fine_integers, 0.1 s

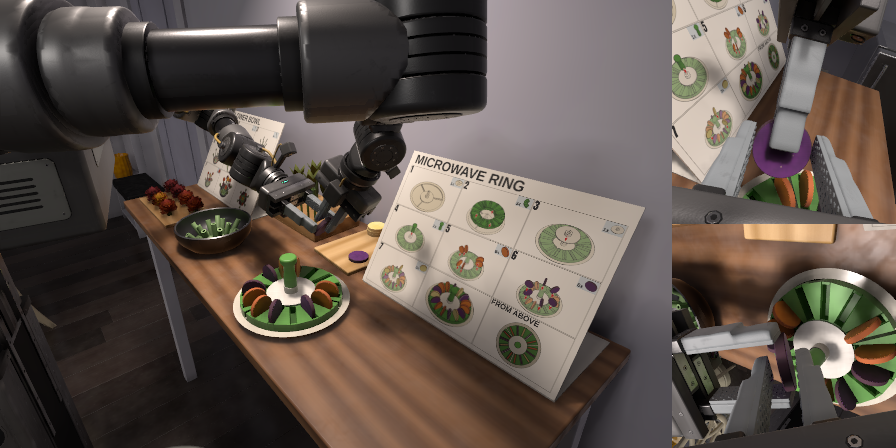R 474 -48 173, -24 52 -82, 35 -74 -57, 20. L 467 -34 170, 40 -84 -36, -90 -43 0, 45. Base. Camera 206 -695 497, 37 83 -43, 91 -42 -4
47422,-4801,17326,-24831,-5494,1769,1995,46698,-3411,16970,18490,-11687,12623,4517,0,0,0

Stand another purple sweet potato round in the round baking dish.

47399,-4803,17327,-24835,-5503,1773,695,46699,-3389,16963,18494,-11693,12622,4381,-1,2,-4
